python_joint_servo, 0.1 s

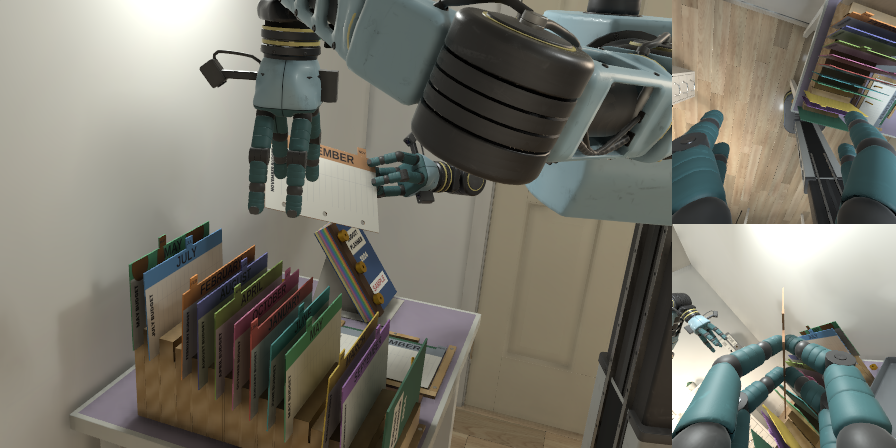R joints 33 98 -102 128 57 63 117, 339 -248 357, 77 62 14, 56 -55 -62, 0, tips 18 -6 130, 19 6 131, -19 6 131, -19 -5 130. L joints 97 58 -78 115 -79 104 -31, 415 217 461, 0 0 -100, 0 -100 0, 112, tips 19 66 131, 19 -66 131, -19 -66 131, -19 66 131. Torso joints 870. Base. Camera 301 895 663, 8 -94 -33, -99 -11 6
right.servo_j([0.585, 1.706, -1.775, 2.225, 1.003, 1.098, 2.050])
right.gripper.move(0.000)
right.move_thumb(0.018, -0.006, 0.130)
right.move_index(0.019, 0.006, 0.131)
right.move_middle(-0.019, 0.006, 0.131)
right.move_ring(-0.019, -0.005, 0.130)
left.servo_j([1.685, 1.013, -1.365, 2.007, -1.383, 1.819, -0.547])
left.gripper.move(0.112)
left.move_thumb(0.019, 0.066, 0.131)
left.move_index(0.019, -0.066, 0.131)
left.move_middle(-0.019, -0.066, 0.131)
left.move_ring(-0.019, 0.066, 0.131)
torso.move(0.870)
base.move(0.000, 0.000, 0.000)

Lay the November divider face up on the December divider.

right.servo_j([0.465, 1.600, -1.918, 2.191, 1.092, 1.337, 1.952])
right.move_thumb(0.018, 0.015, 0.117)
right.move_index(0.019, -0.028, 0.106)
right.move_middle(-0.019, -0.025, 0.107)
right.move_ring(-0.019, 0.025, 0.108)
